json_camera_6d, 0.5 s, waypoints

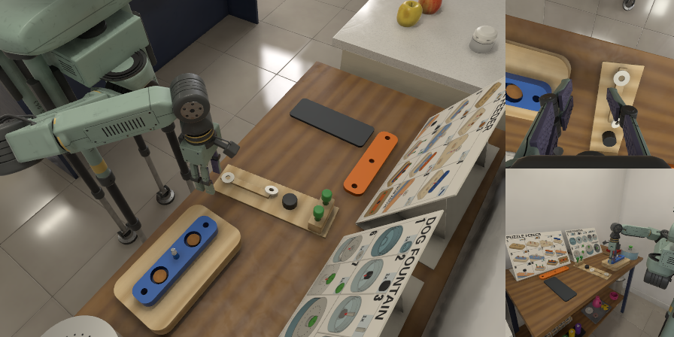R -99 19 912, 7 61 79, 39 -75 54, 48. Base. Camera 1689, -8 -60 -80
{"arm": {"position": [-0.099, 0.019, 0.912], "rotation": [-0.917, -0.270, 0.292, 0.391, -0.746, 0.539], "gripper": 0.048}, "base": [0.000, 0.000, 0.000]}

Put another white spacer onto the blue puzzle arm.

{"arm": {"position": [-0.068, -0.002, 0.981], "rotation": [-0.918, -0.270, 0.292, 0.390, -0.751, 0.532], "gripper": 0.048}, "base": [0.000, 0.000, 0.000]}
